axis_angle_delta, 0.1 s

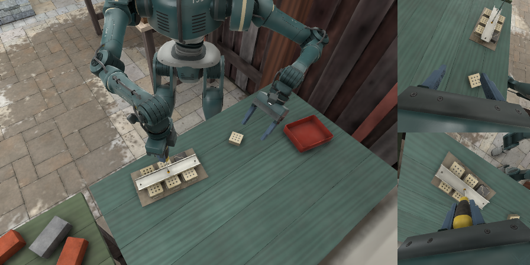R 568 -11 164, -1 0 -100, -99 14 1, 28. L 425 283 135, 44 -45 -77, -72 -70 0, 80. Base. Camera 964 131 837, -59 -5 -81, -8 100 0

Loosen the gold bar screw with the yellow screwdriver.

right position: 0.1 0.2 -0.3; rotation: 0.00 0.00 1.00 30.0; gripper: 0.0
left position: 0.0 0.0 0.0
base: 0.0 0.0 0.0
